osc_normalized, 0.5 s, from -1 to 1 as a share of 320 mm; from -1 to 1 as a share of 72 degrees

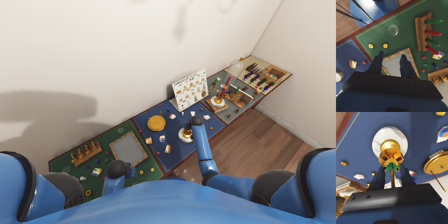R 513 -168 923, 29 4 -96, -12 99 0, 41. L 188 220 967, 2 2 -100, 0 100 2, 47. Base. Head -1 54. Camera 102 -1 1717, 58 -1 -81, -1 -100 0

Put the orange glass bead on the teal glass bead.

[-0.013, -0.036, 0.276, 0.000, 0.004, -0.028, 0.13, 0.350, 0.113, 0.098, 0.136, -0.126, 0.076, 0.00, 0.000, 0.000, 0.000, 0.000, 0.000]
